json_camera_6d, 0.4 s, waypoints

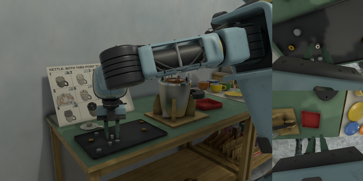R 469 -196 1226, 1 97 22, 71 -17 69, 16. L -96 180 861, 1 97 22, 99 -3 10, 29. Base. Camera 395, 0 -97 -23
{"right": {"position": [0.469, -0.196, 1.226], "rotation": [-0.707, -0.150, 0.691, 0.707, -0.167, 0.687], "gripper": 0.016}, "left": {"position": [-0.096, 0.180, 0.861], "rotation": [-0.104, -0.222, 0.970, 0.995, -0.034, 0.099], "gripper": 0.029}, "base": [0.000, 0.000, 0.000]}

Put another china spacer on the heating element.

{"right": {"position": [0.469, -0.195, 1.226], "rotation": [-0.707, -0.150, 0.691, 0.707, -0.167, 0.687], "gripper": 0.016}, "left": {"position": [-0.096, 0.180, 0.861], "rotation": [-0.104, -0.221, 0.970, 0.995, -0.034, 0.099], "gripper": 0.008}, "base": [0.000, 0.000, 0.000]}
